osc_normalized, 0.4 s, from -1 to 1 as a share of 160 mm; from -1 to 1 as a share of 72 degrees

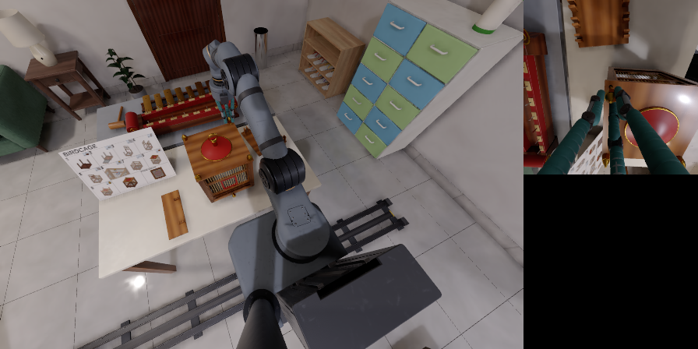R 700 10 306, -1 0 -100, -68 -73 0, 24. Base. Camera 1 142 963, 45 -20 -87, -41 -91 0

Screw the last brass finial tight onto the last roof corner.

[-0.001, -0.051, -0.012, 0.000, 0.000, 0.000, 0.75, 0.000, 0.000, 0.000]
